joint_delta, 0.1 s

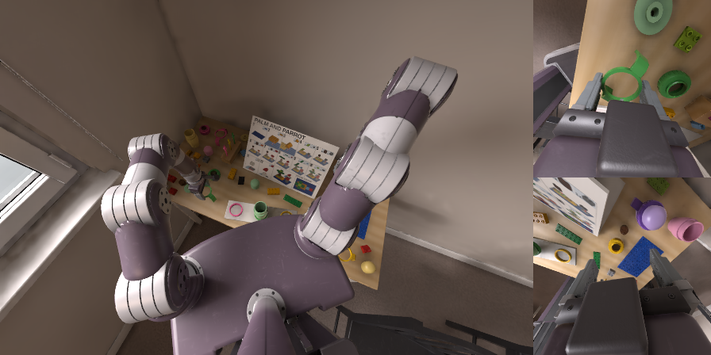R joints 52 27 29 102 0 22 -52, 282 -471 243, 0 0 -100, 0 -100 0, 94. L joints -6 63 30 72 0 16 70, 465 146 60, -1 0 -100, 90 -44 -1, 67. Torso joints 829. Base. Camera 4 -22 936, 44 -15 -89, -32 -95 0

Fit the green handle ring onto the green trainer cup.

R501500500500500500499500 L495437507546499510511490 B500500500
